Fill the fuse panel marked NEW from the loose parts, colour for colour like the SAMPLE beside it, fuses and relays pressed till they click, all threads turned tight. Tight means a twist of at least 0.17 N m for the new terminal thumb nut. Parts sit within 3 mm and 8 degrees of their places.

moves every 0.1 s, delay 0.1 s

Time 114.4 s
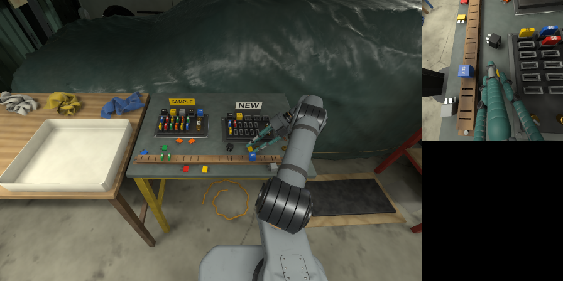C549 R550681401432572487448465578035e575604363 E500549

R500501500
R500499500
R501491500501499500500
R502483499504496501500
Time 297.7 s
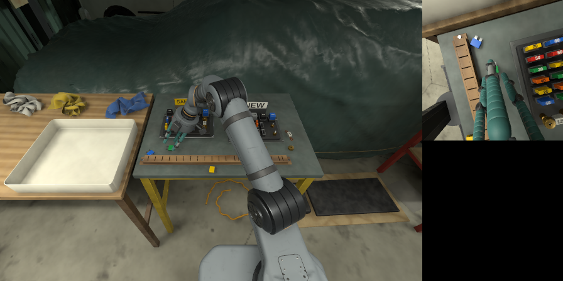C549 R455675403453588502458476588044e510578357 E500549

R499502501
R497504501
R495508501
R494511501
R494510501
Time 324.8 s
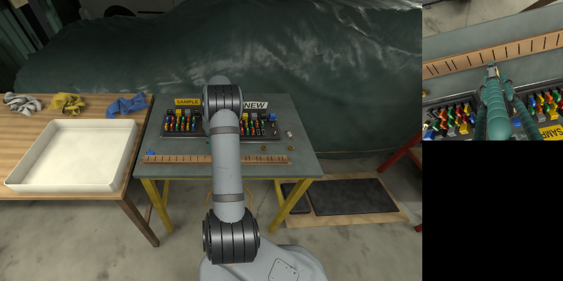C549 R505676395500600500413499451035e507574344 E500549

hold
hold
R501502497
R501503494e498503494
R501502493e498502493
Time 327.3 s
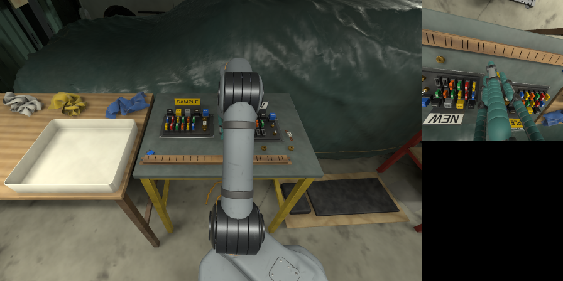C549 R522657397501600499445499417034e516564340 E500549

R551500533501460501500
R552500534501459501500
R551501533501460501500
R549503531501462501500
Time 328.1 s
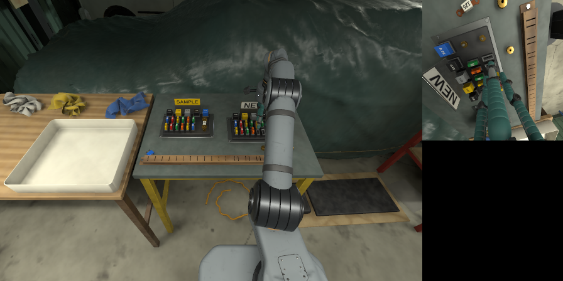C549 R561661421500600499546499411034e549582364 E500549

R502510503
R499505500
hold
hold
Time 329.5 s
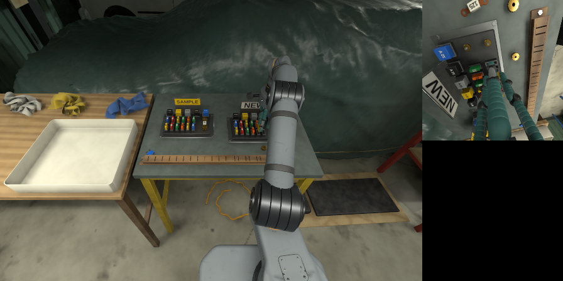C549 R564667422498600501550502413034e552585365 E500549

R500505500
R500505500
R501503500
hold
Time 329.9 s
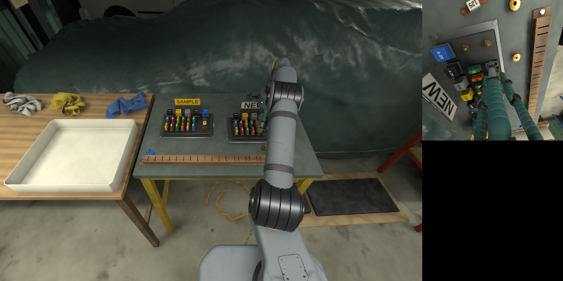C549 R564669422498600501550501413034e552585365 E500549

R499501500
R499502500
R500502500
R501503500
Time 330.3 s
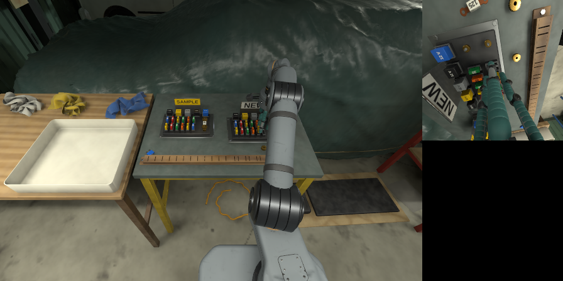C549 R564669422499600501550502413034e552585365 E500549

R500505500
R500507500
R499508500
R499508500
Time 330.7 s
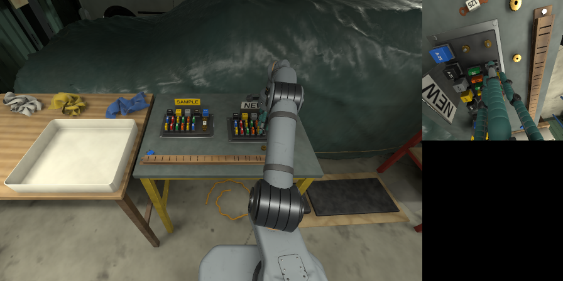C549 R564670422498600501550502413034e552586365 E500549

R499510500499500500500
R499512500
R499514500499500500500
R499516500
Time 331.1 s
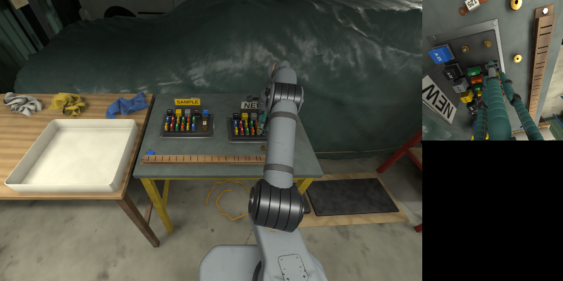C549 R564671423498600502550503413034e552586366 E500549

R499514501
R499516501
R500502503500500500500
R500502502499500499500
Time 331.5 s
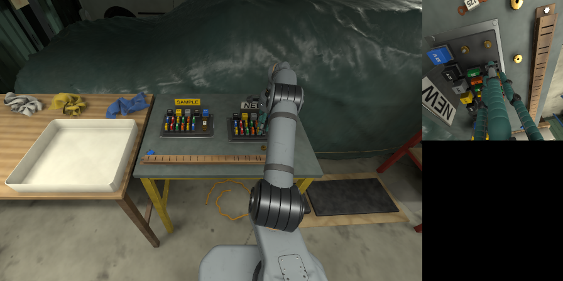C548 R564671423497600502549503413034e553587367 E500549

hold
hold
hold
hold
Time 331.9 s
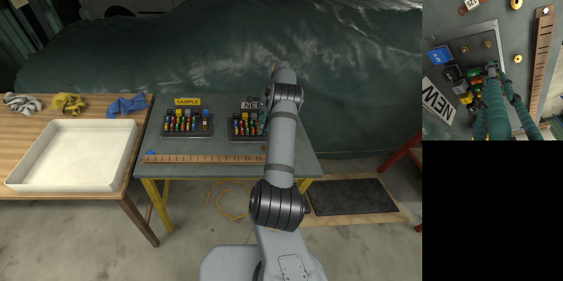C549 R564671422498600501549502413034e553587366 E500549

R500501501
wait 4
R500500500
hold
hold
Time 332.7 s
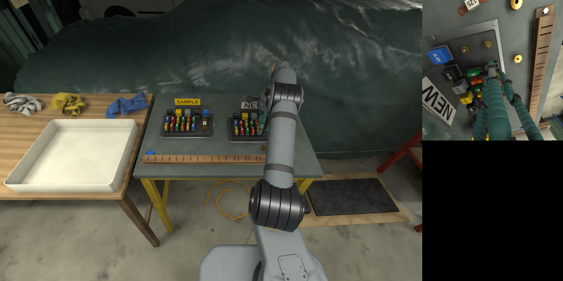C549 R564671422498600501549502413034e552586365 E500549

hold
R500500500500500500510
R500500500500500500507
hold
hold
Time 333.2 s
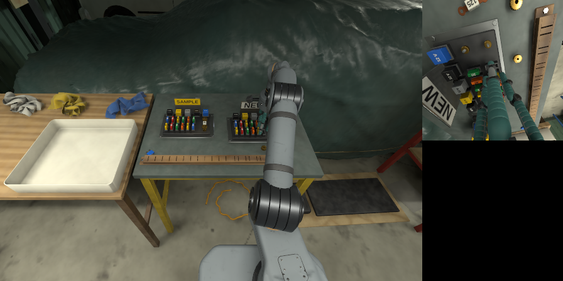C549 R564671422498600501549502413038e552586365 E500549

R500497500
R500487500
R500479500
R499478500
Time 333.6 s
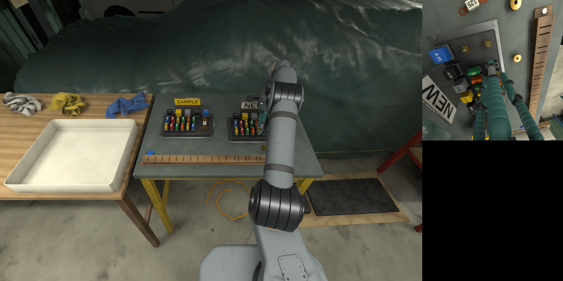C549 R564669422498600501549502413041e552585365 E500549

R499483500
R500492500
hold
hold
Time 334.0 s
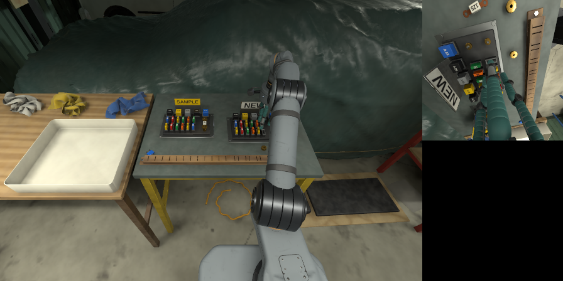C549 R564662422498600501549502413041e553583364 E500549

hold
B500502500
B500512500
B500525500
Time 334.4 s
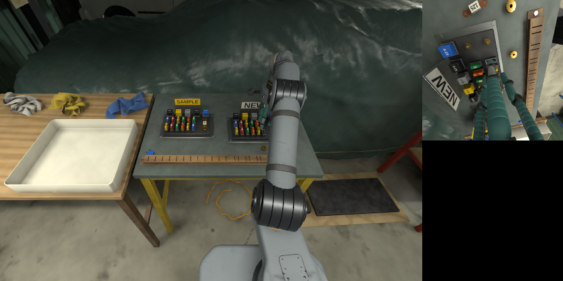C549 R564662422498600501549502413041e553583364 E500549

B500532500
B500528500
B500515500
hold
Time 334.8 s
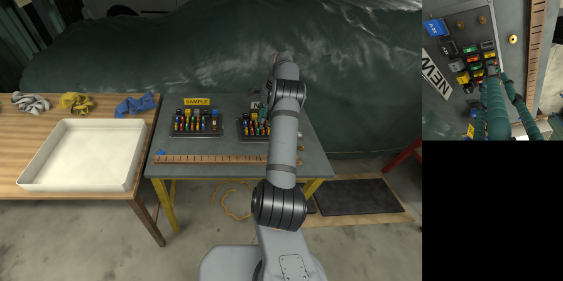C549 R564662422498600501550501413041e555583364 E500549

hold
hold
hold
hold
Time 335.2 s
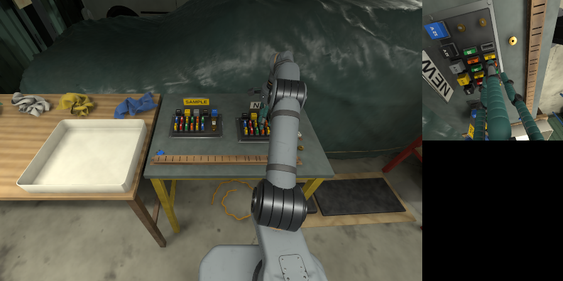C549 R564662422498600501549502413041e553583364 E500549

hold
hold
R493500498500498500503
R484501496500494500500
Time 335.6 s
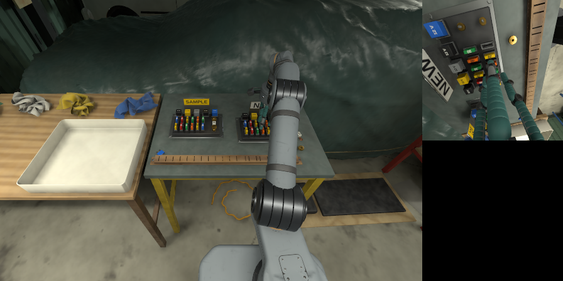C549 R564662422498600501550502413041e553583364 E500549

R467502493500488500500
R455503490500483499500
R444504487500480499500
R441504486500478500500
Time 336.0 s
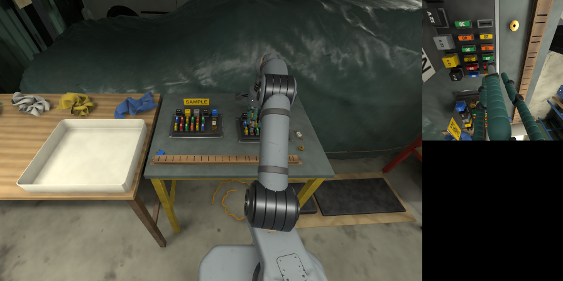C549 R548663419498600501566502425044e544578362 E500549

R439504485500477500500
R440504486500477500500
R438505485500477500500
R439504486500478500500
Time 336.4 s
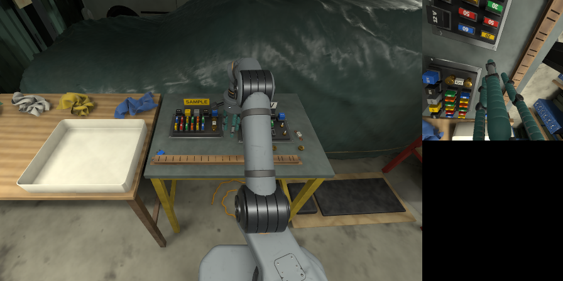C549 R522665413499600501587501451044e527572357 E500549

R439504486500478500500
R440504486500477500500
R440505486500477500500
R439505486500477500500
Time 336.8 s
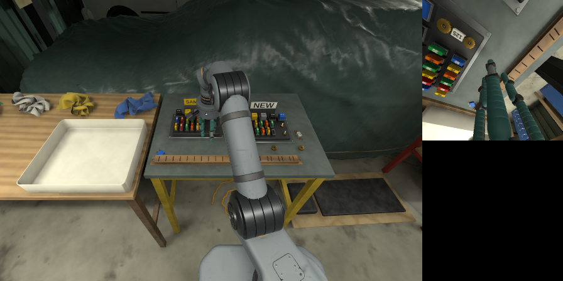C549 R496667407499600500599501483044e512571354 E500549

R439505486500478500500
R439504486500478500500
R440505486500478500500
R441506487500478500500
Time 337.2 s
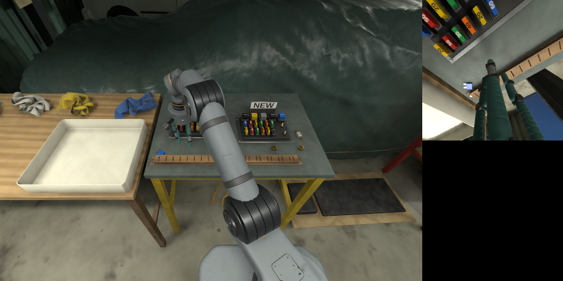C549 R469669401500600500599500517044e496576351 E500549

R443508487500479501500
R448511489500481501500
R463512492500486500500
R478510496500492500500
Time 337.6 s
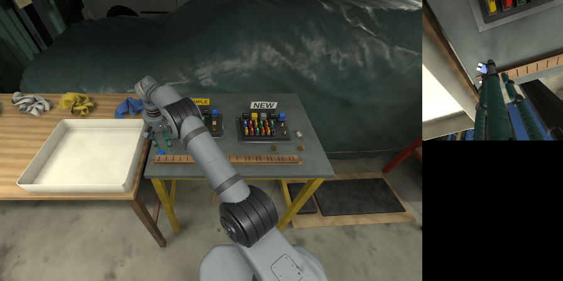C549 R446673396500600500589500545044e481589349 E500549

R491505500500497501500
hold
R500500501
hold
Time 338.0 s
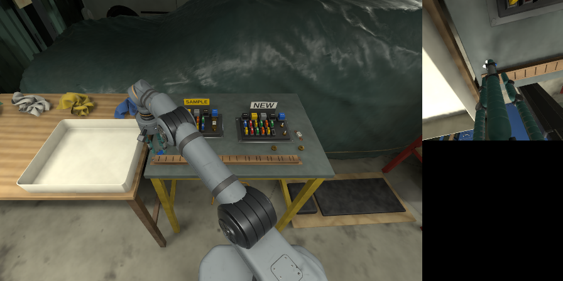C549 R442675395500600500587500549044e477596348 E500549

hold
R500501500500500500464
R500503500
R500505501
R499505501
